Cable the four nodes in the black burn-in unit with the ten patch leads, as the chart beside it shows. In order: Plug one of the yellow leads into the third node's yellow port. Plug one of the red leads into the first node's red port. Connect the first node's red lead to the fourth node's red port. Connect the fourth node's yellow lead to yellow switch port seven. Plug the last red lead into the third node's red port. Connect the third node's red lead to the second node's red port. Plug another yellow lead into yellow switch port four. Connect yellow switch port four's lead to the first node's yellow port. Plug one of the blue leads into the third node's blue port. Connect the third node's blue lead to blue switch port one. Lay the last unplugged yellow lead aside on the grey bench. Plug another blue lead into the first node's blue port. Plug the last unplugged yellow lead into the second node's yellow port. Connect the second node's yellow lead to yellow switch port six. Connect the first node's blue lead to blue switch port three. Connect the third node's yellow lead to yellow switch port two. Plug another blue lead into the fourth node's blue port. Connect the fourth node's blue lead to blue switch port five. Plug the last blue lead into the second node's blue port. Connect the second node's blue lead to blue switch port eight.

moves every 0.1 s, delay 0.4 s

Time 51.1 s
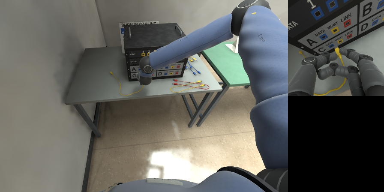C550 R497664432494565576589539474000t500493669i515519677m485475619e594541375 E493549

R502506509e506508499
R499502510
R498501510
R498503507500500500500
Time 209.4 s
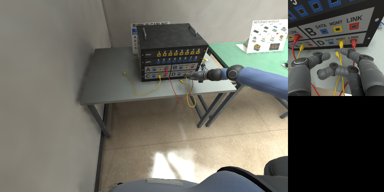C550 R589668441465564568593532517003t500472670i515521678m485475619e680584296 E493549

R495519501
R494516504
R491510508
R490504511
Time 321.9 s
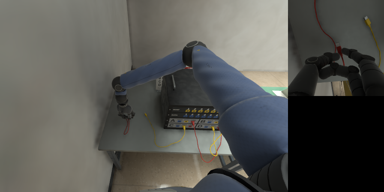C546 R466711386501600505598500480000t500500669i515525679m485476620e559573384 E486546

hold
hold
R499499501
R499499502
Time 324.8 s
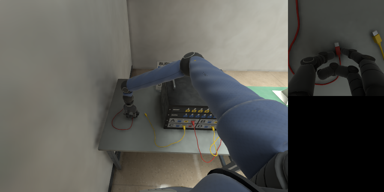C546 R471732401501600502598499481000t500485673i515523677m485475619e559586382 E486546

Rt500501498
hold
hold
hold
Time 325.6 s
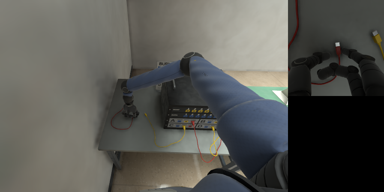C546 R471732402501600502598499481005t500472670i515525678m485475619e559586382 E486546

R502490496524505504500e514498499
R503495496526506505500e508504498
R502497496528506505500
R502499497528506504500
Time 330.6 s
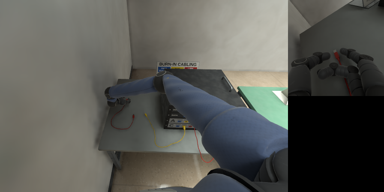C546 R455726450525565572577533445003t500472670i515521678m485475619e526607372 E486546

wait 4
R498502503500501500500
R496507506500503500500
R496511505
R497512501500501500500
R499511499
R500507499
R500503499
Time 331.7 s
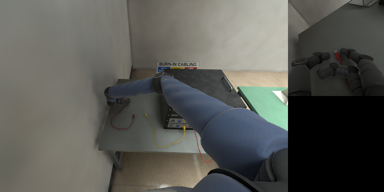C546 R453728453526565571575532443003t500472670i515521678m485475619e524608371 E486546

hold
hold
hold
R500500498
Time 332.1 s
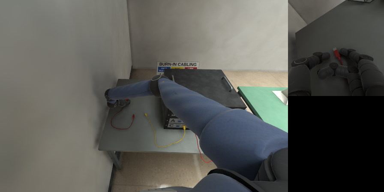C546 R454733453527565571575532442003t500472670i515521678m485475619e521611369 E486546

R500501498
R500501499
hold
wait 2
R499500498
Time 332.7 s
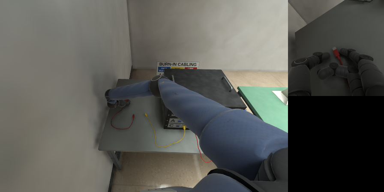C546 R454734453527565571575533443003t500472670i515521678m485475619e521611369 E486546

R499501498
R500501499
R500500499
Ri500502500
Ri500503500
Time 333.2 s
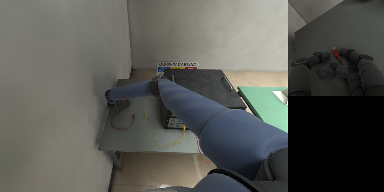C546 R453734453527565571575533443003t500472670i515520678m485475619e520612369 E486546

Rt500513498
Rt500518498i500500501
Rt500518497i500482492
Rt500517496
Rt500518494
Rt500521491
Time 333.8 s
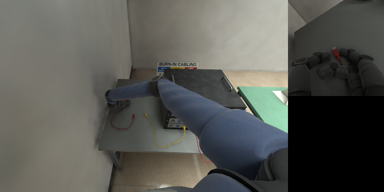C546 R453735453527565571575532443000t500475669i515520677m485475619e520612369 E486546

Rt500519490i500485493
Rt500516491i500481493
Ri500480492
hold
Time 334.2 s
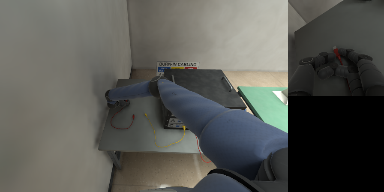C546 R453735453527565571575533443000t500490669i515516676m485475619e520612369 E486546

hold
R501495498
R501489498
R501481498
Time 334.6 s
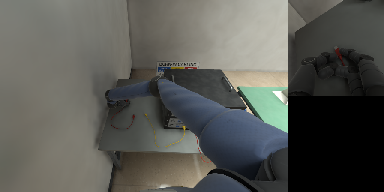C546 R453734453526565572575533443000t500493669i515519676m485475619e520612369 E486546

R500476497
R502473495
R503474493
R504471493500499499500
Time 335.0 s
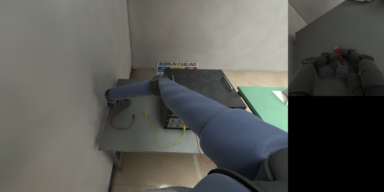C546 R454732453526565571575533443000t500494669i515519676m485475619e521611369 E486546

R504468493500498499500e511484509
R504463491500497499500e513480510
R505458490500496499500
R506453489500496499500
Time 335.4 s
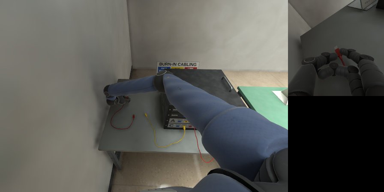C546 R454723451526565571575533443000t500494669i515519676m485475619e526606373 E486546

R507450488500496499500
R506448486500495499500e517466511
R506448485500495499500e507447513
R506448484500495499500e499432512
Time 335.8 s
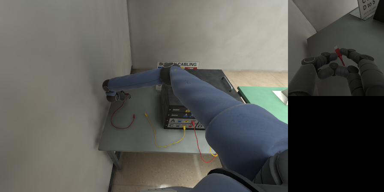C546 R457705447522565573579532448000t500494669i515519676m485475619e534598377 E486546

R507450484500496498500e495426510
R507450484500496498500e497432506
R507450484500496498500e505448503
R508451484500497499500e512461501
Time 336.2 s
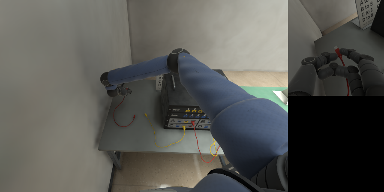C546 R459687442517564575582533453000t500494669i515519676m485475619e542582382 E486546

R507449483501497499500e508457499
R506449482501497499500e502448496
R505448482502497499500e500442493
R505448481502497499500e499441490
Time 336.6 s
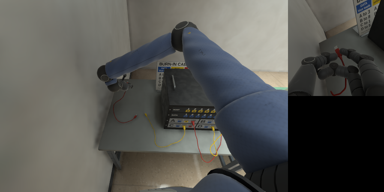C546 R463664435512563577586532461000t500494669i515519676m485475619e543554385 E486546

R505448480502498499500e500442488
R505449480502498500500e499444485
R505450481502498500500e501447483
R504449481502498499500e501448481
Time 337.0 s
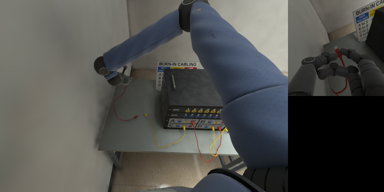C546 R466642428507561579588533467000t500494669i515519676m485475619e545532383 E486546

R504449481503499499500e501450480
R504449481503499500500e503453478
R504450481503498500500e507454477
R503455482503498500500e503452473
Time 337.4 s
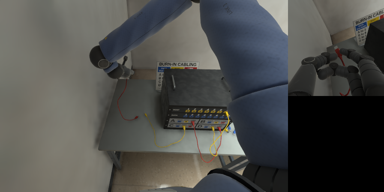C546 R469621421504558581589534471000t500494669i515519676m485475619e545507377 E486546

R503460484503498500500e495447466
R502466486e493450464
R501471487502499499500e494458467
R502475489502499500500e497466470
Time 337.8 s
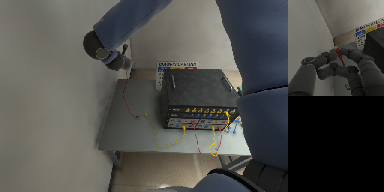C546 R471601414501554584590536476000t500494669i515519676m485475619e546486368 E486546

R502475490502499500500e503472476
R502477491e505476479
R501480492e500474475
R500484493e500481480
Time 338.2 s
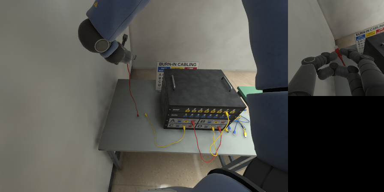C546 R472587409499551586591536480000t500494669i515519676m485475619e542464353 E486546

R499489494e504491491
Re506498499
R499498499
hold
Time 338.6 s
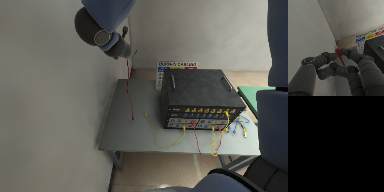C546 R473578406498549587591537481000t500494669i515519676m485475619e541452341 E486546

hold
R499498497
hold
hold
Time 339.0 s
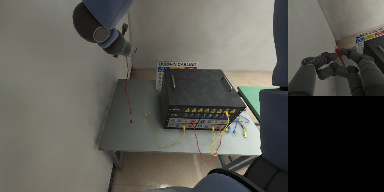C546 R474577406499550587591537480000t500494669i515519676m485475619e542449338 E486546

R498499497
R498499497
hold
hold
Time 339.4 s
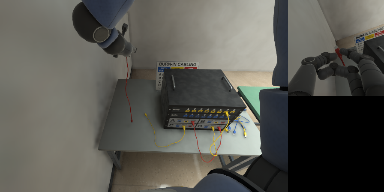C546 R474576405499550587591537480000t500494669i515519676m485475619e541449338 E486546

hold
B498500499
B491498496
B480495492
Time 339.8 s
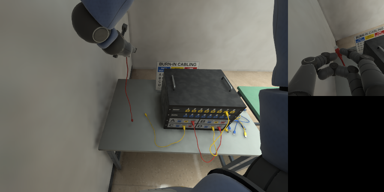C546 R473577405499550587591537480000t500494669i515519676m485475619e541449338 E486546

B470493488
B461491484
R501496494 B454489481
R499498498500499500500 B446488478
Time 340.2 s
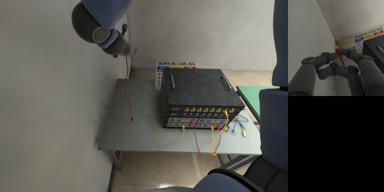C547 R474577404499550587591537480000t500494669i515519676m485475619e541449337 E486546

R498500500 B440487475
B435486473
B434485472
B433485472
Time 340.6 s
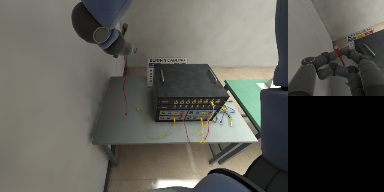C546 R474576404498550587591537481000t500494669i515519676m485475619e539448339 E486546

B432485472
B435485473
B439486475
B444488477
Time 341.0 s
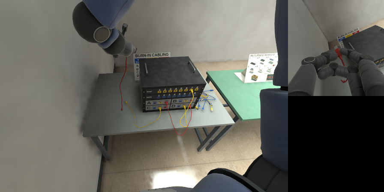C546 R474576404498550587591537481000t500494669i515519676m485475619e542449337 E486546

B450489479
B459490483
B467492486
B477495490
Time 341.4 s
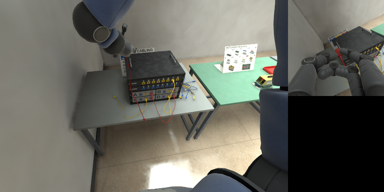C546 R473576405498550587591537481000t500494669i515519676m485475619e538449342 E486546

B486497494
hold
hold
hold
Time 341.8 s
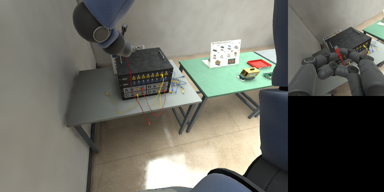C546 R473576406498550587591537481000t500494669i515519676m485475619e541449340 E486546

hold
hold
hold
hold
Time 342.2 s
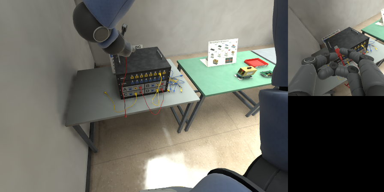C546 R473577406498550587591537481000t500494669i515519676m485475619e542449339 E486546

hold
hold
hold
R499501498
